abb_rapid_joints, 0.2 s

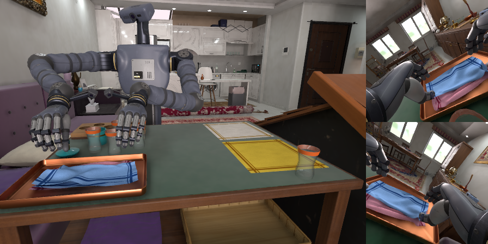R joints 86 36 -105 79 22 -28 89, 747 -147 80, 42 22 -88, 89 10 45, 40, tips 15 19 124, 21 74 126, 4 75 125, -13 75 122, -27 77 109. L joints 52 9 -51 77 -3 -61 62, 730 14 80, 46 -12 -88, -89 -10 -45, 40, tips 15 -20 125, 21 -74 126, 4 -74 126, -13 -75 122, -28 -76 109. Torso joints 576. Base. Camera 1282 155 286, -96 5 -26, 6 100 0
T_ROB_R: MoveAbsJ [86.1,35.9,-105.3,79.0,22.0,-27.6,88.7], vmax, fine, tool0;
T_ROB_R: g_MoveTo 39.9;
T_ROB_R: Set_thumb [14.9,19.4,124.4];
T_ROB_R: Set_index [21.0,74.2,125.7];
T_ROB_R: Set_middle [3.9,74.5,125.3];
T_ROB_R: Set_ring [-12.9,75.1,121.6];
T_ROB_R: Set_little [-27.4,77.0,109.4];
T_ROB_L: MoveAbsJ [52.2,8.6,-51.2,77.3,-3.0,-61.5,61.7], vmax, fine, tool0;
T_ROB_L: g_MoveTo 39.7;
T_ROB_L: Set_thumb [14.7,-19.6,124.6];
T_ROB_L: Set_index [20.9,-74.4,125.7];
T_ROB_L: Set_middle [4.0,-74.4,125.8];
T_ROB_L: Set_ring [-12.5,-74.9,121.7];
T_ROB_L: Set_little [-27.6,-76.4,109.1];
Set_torso [576.4];
Set_base [0.0,0.0,0.0];

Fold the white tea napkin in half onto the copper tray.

T_ROB_R: MoveAbsJ [93.4,34.5,-112.2,78.7,36.7,-27.3,81.6], vmax, fine, tool0;
T_ROB_R: g_MoveTo 46.2;
T_ROB_R: Set_thumb [14.8,15.4,124.4];
T_ROB_R: Set_index [21.0,78.2,125.7];
T_ROB_R: Set_middle [3.9,76.7,125.3];
T_ROB_R: Set_ring [-12.9,77.2,121.6];
T_ROB_R: Set_little [-27.4,79.2,109.4];
T_ROB_L: MoveAbsJ [54.7,8.2,-49.9,77.6,2.8,-67.0,57.9], vmax, fine, tool0;
T_ROB_L: g_MoveTo 45.8;
T_ROB_L: Set_thumb [14.7,-15.6,124.6];
T_ROB_L: Set_index [20.9,-77.4,125.7];
T_ROB_L: Set_middle [3.9,-78.4,125.8];
T_ROB_L: Set_ring [-12.5,-79.0,121.7];
T_ROB_L: Set_little [-27.6,-80.4,109.1];
